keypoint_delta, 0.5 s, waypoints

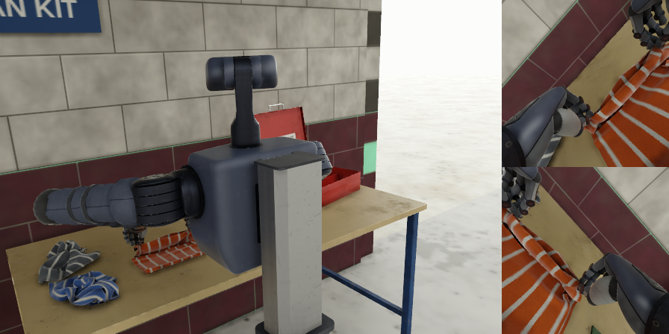R -259 626 1482, -16 95 25, -73 -29 62, 0, tips 16 44 122, 19 59 126, 4 56 125, -12 51 122, -28 53 109. L -433 627 1361, -17 95 25, 32 29 -90, 0, tips 16 -49 121, 23 -56 126, 4 -54 125, -12 -49 122, -28 -50 109. Base. Camera 697, -1 25 97, 100 4 0

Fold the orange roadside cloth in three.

R526523461483492526478483529t503524488i500481492m501491496r500500500l500500500 L528523461481489529482484528t503481490i496518492m501507496r500500500l500500500 B500500500
